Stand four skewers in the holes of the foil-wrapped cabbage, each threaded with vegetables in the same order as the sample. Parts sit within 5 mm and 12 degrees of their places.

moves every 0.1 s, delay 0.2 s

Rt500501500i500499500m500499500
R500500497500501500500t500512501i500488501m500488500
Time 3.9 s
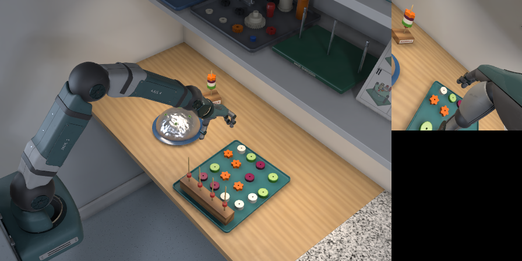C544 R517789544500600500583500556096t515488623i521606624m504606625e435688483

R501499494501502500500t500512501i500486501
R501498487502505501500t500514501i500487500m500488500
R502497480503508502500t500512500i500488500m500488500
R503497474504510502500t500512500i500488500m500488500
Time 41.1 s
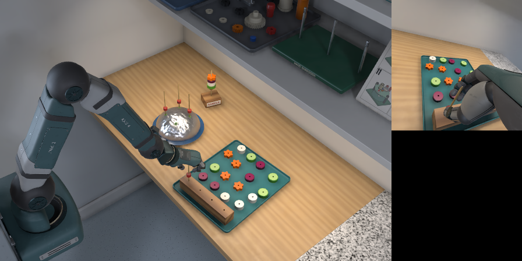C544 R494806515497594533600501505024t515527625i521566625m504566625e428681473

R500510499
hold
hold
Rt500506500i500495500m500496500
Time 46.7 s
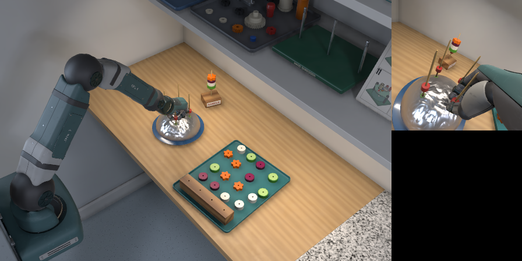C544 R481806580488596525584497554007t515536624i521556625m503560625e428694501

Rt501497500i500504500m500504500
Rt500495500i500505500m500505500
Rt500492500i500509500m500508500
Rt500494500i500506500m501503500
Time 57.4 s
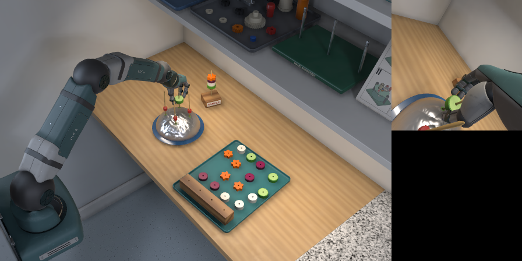C544 R483803604501600502554498584039t515518625i521571625m504573626e429706512

R500489499i500501500
R500477499
R500462499
R503456497500501500500
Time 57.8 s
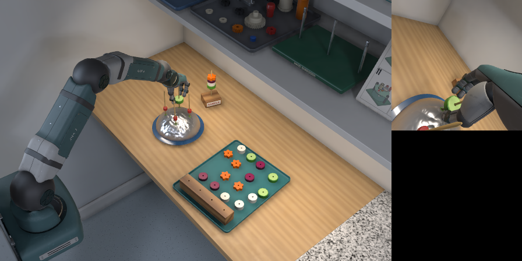C544 R483800603501600502554498584039t515520625i521574625m504574626e428704511

R510460491500502500500
R519471483500504500500
R529483474500506500500
R535495468500508500500
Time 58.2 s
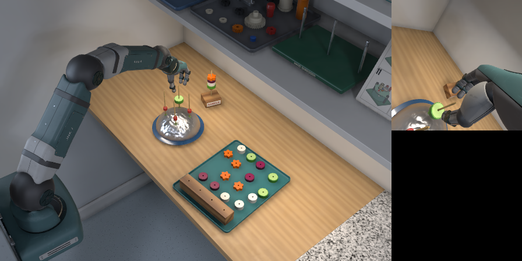C544 R486783601501600502556498583039t515520625i521574625m504574626e427697505

R539503464500509500500
R540510463500509500500
R540515463500509500500
R539519464499508500500
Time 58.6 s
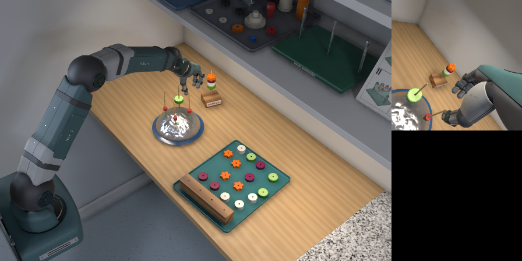C544 R500782587501600502565498576039t515520625i521574625m504574626e431696500

R539521464499508500500
R539521464500508500500
R539521464500509500500
R539521464500508500500
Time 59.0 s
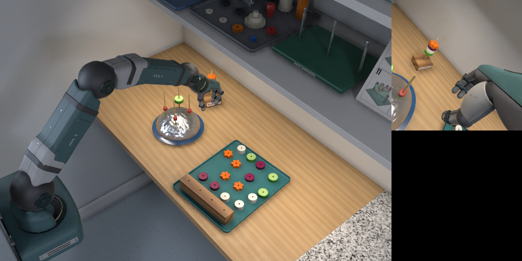C544 R516790573501600501574498567039t515520625i521574625m504574626e439699496

R538521464500508499500
R538520464500508499500
R538520464500508500500
R538521464500508500500
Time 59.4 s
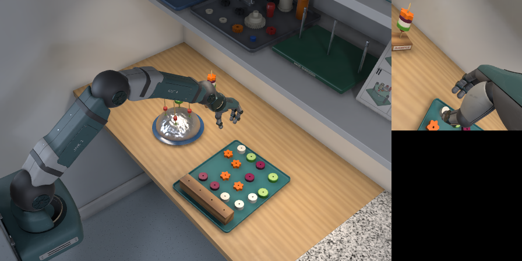C544 R532799558502600501582498558039t515520625i521574625m504574626e448705493

R538521464500508499500
R538520465500508499500
R538520465500508500500
R537521465500507500500
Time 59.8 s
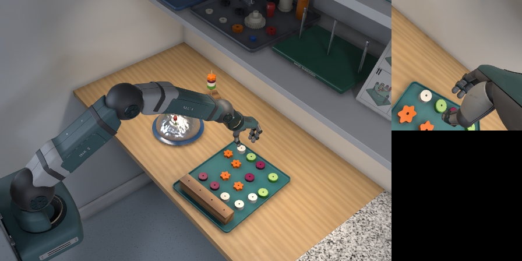C544 R548807543502600501588498548039t515520625i521574625m504574626e457713488

R536520465500507499500
R531517470500506499500
R523512478500504499500
R514507487500502499500
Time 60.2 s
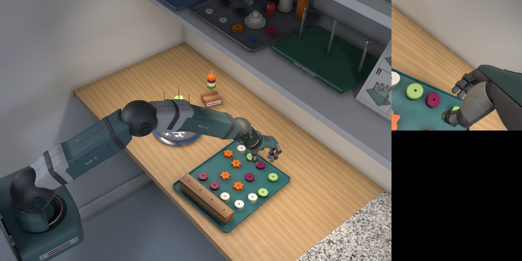C544 R563816529502600501592498538039t515520625i521574625m504574626e465725484

R506504494500501500500
hold
hold
hold
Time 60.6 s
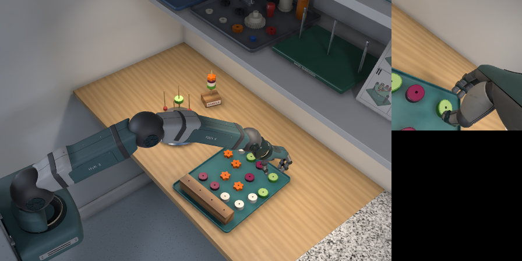C544 R568819524502600501594498535039t515520625i521574625m504574626e467729482

R499509499
R499517499
R500519499
R500514500
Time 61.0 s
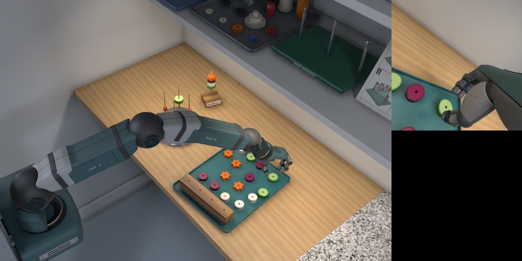C544 R567821524502600501594498535039t515520625i521574625m504574626e467730482

R500510500
R500505500
hold
hold
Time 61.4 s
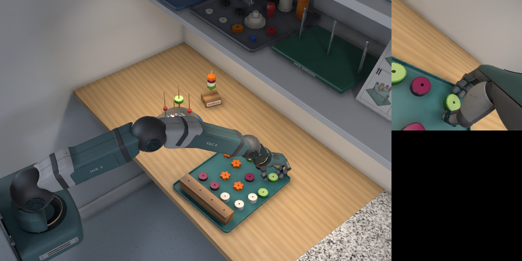C544 R568827524502600501594498535039t515520625i521574625m504574626e468733483

R500501500t500506500i500495500m500494499
hold
Ri500495500m500494500
Rt500502500i500495500m500495500
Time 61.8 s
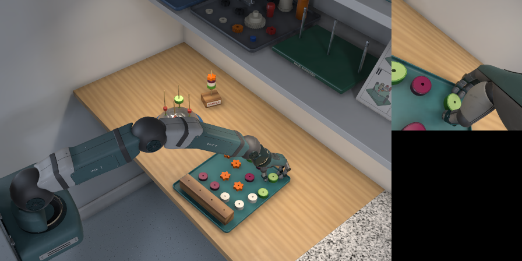C544 R567827524502600501594498535032t515523625i521570625m504570625e468733483

Rt500500499i500498500m500501500
Rt500505499m501500500
Rt501510498i500497499m501498499
Rt501511498i500495499
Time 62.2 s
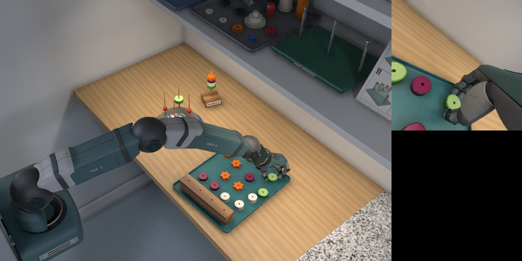C544 R567827524502600501594498535030t515523624i521568626m504569626e468734483

Rm500496498
Rm500496499
Rt500508499m500497499
Rt500506499i499497499
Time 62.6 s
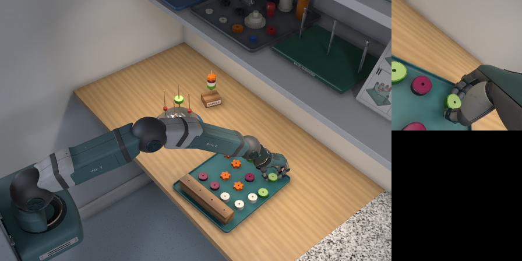C544 R567827524502600501594498535028t515525624i522568625m504568625e468733483

Rt500507499
R500499500t500506499
R500492500t500505499m500498499
R499484501t500504499i500498499
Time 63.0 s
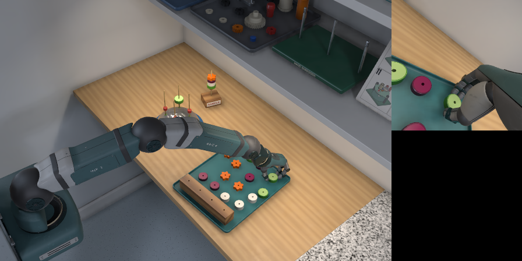C544 R567827524502600501594498535028t515525624i521568625m504568625e468733483

R492477505500499500500m500498500
R483475512500497500500i500498500
R472474520500495500500
R463475526500494500500
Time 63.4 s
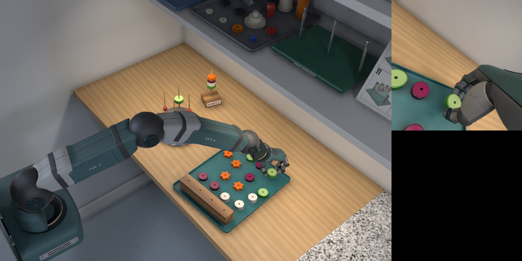C544 R564819526502600501593498537028t515525624i521568625m504568626e465725483

R459475529500493500500
R458475530500493500500
R458475531500493501500
R458475531500493501500i500497499
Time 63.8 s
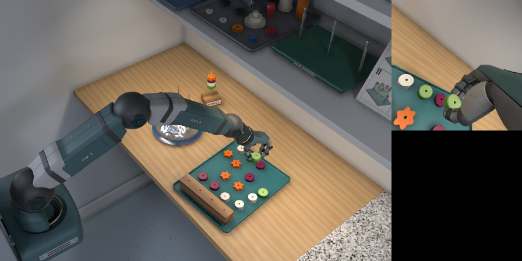C544 R548808538503600501589497546028t515525624i521568625m504568626e456710487

R458475531500492501500
R457474531500492500500
R457474531500492500500m500498499
R458475531500492501500
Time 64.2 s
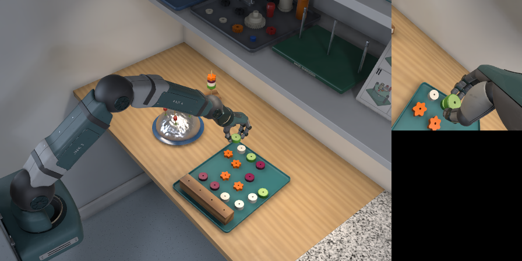C544 R531798551502600501583497555028t515525624i521568625m504568626e445699489

R458475531500492501500
R458475531500491501500i500498500
R457475531500491500500
R457476531500491500500
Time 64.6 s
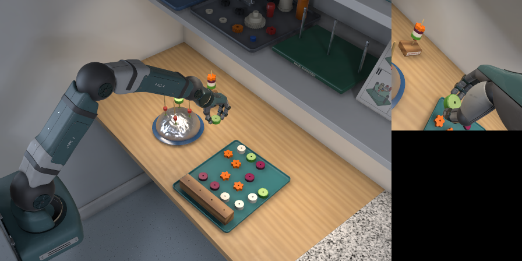C544 R513787563502600502576497565028t515524624i521568625m504568625e434692491

R456477531500491501500
R456479532500491501500
R455483533500490500500
R454487533500490500500
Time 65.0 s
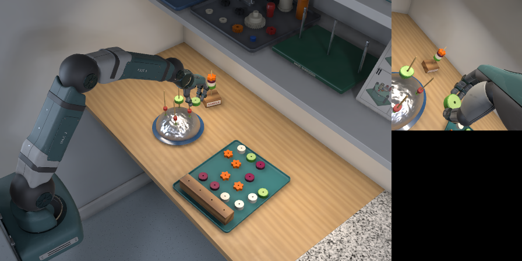C544 R495777576502600502567498575028t515525624i521568625m504568625e425687492

R454490533500490501500
R457494531500491501500
R466498524500493500500
R477500516500495500500
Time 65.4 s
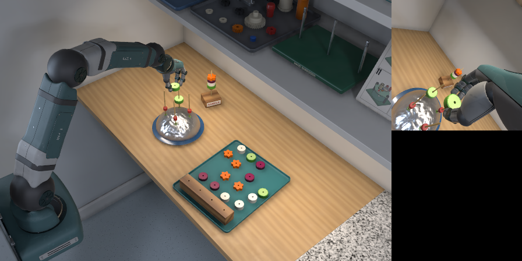C544 R477773589501600501555498583028t515525624i521568625m504568625e419686495

R488500508
R495501503
hold
hold
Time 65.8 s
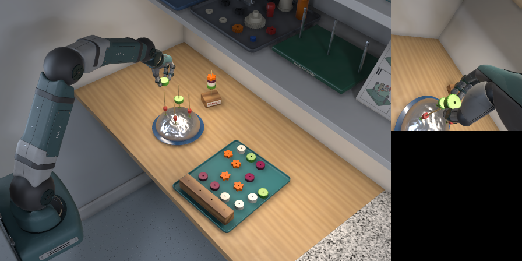C544 R471773593501600501551498586028t515525624i521568625m504568625e417686497

hold
R500510500
R500519500
R500520500
R500515500
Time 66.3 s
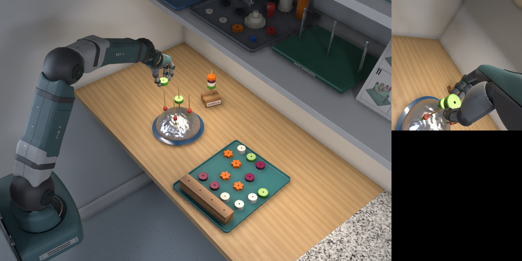C544 R471776594501600502552498586028t515525624i521568625m504568625e418687498

R500512500
R500512500
R500518499
R499525498
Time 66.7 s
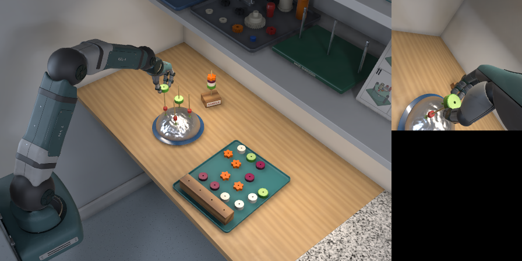C544 R471782594501600502552498586028t515525624i521568625m504568625e419689500

R500531498
R500534498
R500530498
R500523498
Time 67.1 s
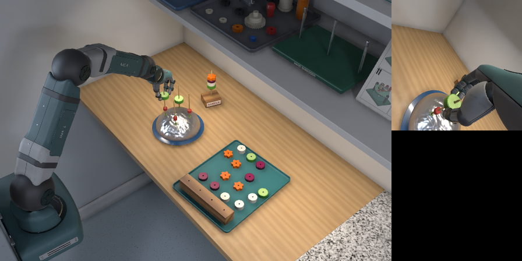C544 R471793593501600501552498586028t515525624i521568625m504568625e421693504

R500514499
R500508499t500503500
R500503500t500501500i500499500m500499500
Rt500499500i500501500m500501500
